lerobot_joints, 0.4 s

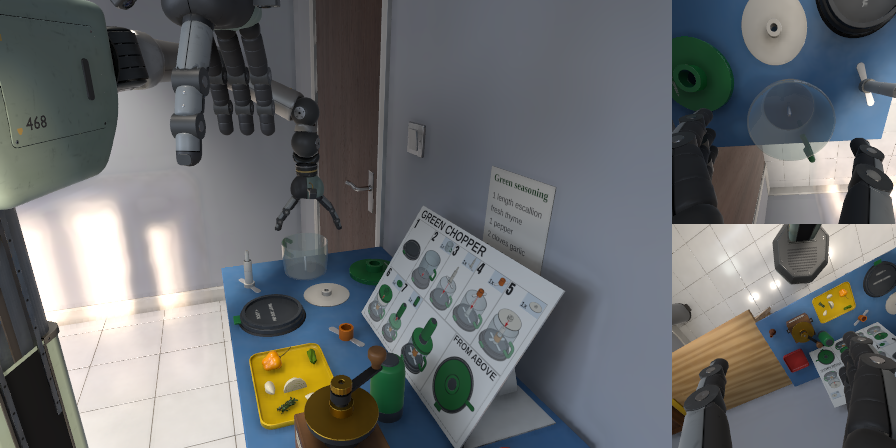R joints 154 34 -128 116 -72 46 72, 441 -200 1380, 0 0 -100, 0 100 0, 126, tips 0 -75 145, 23 74 147, 0 74 147, -23 74 147. L joints 101 84 -125 99 -65 -2 119, 391 536 1007, 0 -1 -100, -96 -26 0, 126, tips 0 85 139, 23 -84 141, 0 -84 141, -23 -84 141. Torso joints 928. Base. Camera 584 -583 1436, -9 93 -35, 100 10 -1
{"right_j1.pos": 154.0, "right_j2.pos": 34.1, "right_j3.pos": -128.3, "right_j4.pos": 116.1, "right_j5.pos": -71.6, "right_j6.pos": 46.3, "right_j7.pos": 71.8, "right_grip.pos": 100, "right_thumb_x.pos": 0.0, "right_thumb_y.pos": -75.3, "right_thumb_z.pos": 145.1, "right_index_x.pos": 23.0, "right_index_y.pos": 73.6, "right_index_z.pos": 146.7, "right_middle_x.pos": 0.0, "right_middle_y.pos": 73.6, "right_middle_z.pos": 146.7, "right_ring_x.pos": -23.0, "right_ring_y.pos": 73.6, "right_ring_z.pos": 146.7, "left_j1.pos": 100.6, "left_j2.pos": 84.1, "left_j3.pos": -125.1, "left_j4.pos": 99.1, "left_j5.pos": -65.0, "left_j6.pos": -2.2, "left_j7.pos": 119.4, "left_grip.pos": 100, "left_thumb_x.pos": 0.0, "left_thumb_y.pos": 85.0, "left_thumb_z.pos": 139.1, "left_index_x.pos": 23.0, "left_index_y.pos": -83.7, "left_index_z.pos": 140.9, "left_middle_x.pos": 0.0, "left_middle_y.pos": -83.7, "left_middle_z.pos": 140.9, "left_ring_x.pos": -23.0, "left_ring_y.pos": -83.7, "left_ring_z.pos": 140.9, "t1.pos": 927.9, "forward.pos": 0.0, "left.pos": 0.0, "turn_left.pos": 0.0}

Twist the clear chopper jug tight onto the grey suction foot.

{"right_j1.pos": 154.0, "right_j2.pos": 34.1, "right_j3.pos": -128.4, "right_j4.pos": 116.1, "right_j5.pos": -71.6, "right_j6.pos": 46.3, "right_j7.pos": 71.8, "right_grip.pos": 100, "right_thumb_x.pos": 0.0, "right_thumb_y.pos": -75.3, "right_thumb_z.pos": 145.1, "right_index_x.pos": 23.0, "right_index_y.pos": 73.6, "right_index_z.pos": 146.8, "right_middle_x.pos": 0.0, "right_middle_y.pos": 73.6, "right_middle_z.pos": 146.8, "right_ring_x.pos": -23.0, "right_ring_y.pos": 73.6, "right_ring_z.pos": 146.8, "left_j1.pos": 98.8, "left_j2.pos": 84.2, "left_j3.pos": -125.2, "left_j4.pos": 97.9, "left_j5.pos": -63.3, "left_j6.pos": -2.5, "left_j7.pos": 125.3, "left_grip.pos": 100, "left_thumb_x.pos": 0.0, "left_thumb_y.pos": 85.4, "left_thumb_z.pos": 138.9, "left_index_x.pos": 23.0, "left_index_y.pos": -83.1, "left_index_z.pos": 141.2, "left_middle_x.pos": 0.0, "left_middle_y.pos": -83.1, "left_middle_z.pos": 141.2, "left_ring_x.pos": -23.0, "left_ring_y.pos": -83.1, "left_ring_z.pos": 141.2, "t1.pos": 927.9, "forward.pos": 0.2, "left.pos": -0.1, "turn_left.pos": 0.0}
